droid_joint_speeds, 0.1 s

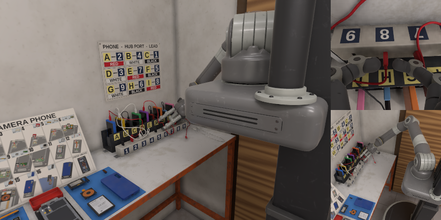R joints 68 77 38 86 -49 7 -104, 664 -370 843, 59 4 -81, 5 100 8, 19, tips 0 -21 158, 30 125 157, 0 21 160, -30 125 157. Torso joints 904. Base. Camera -153 535 1267, 68 -68 -27, -72 -70 -4

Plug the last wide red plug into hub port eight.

[0.02, -0.03, -0.01, 0.05, 0.01, -0.03, 0.01, 0.87, 0.000, 0.000, 0.000, 0.000, 0.000, 0.000, 0.000, 0.000, 0.000, 0.000, 0.000, 0.000, 0.002, 0.000, 0.000, 0.00]
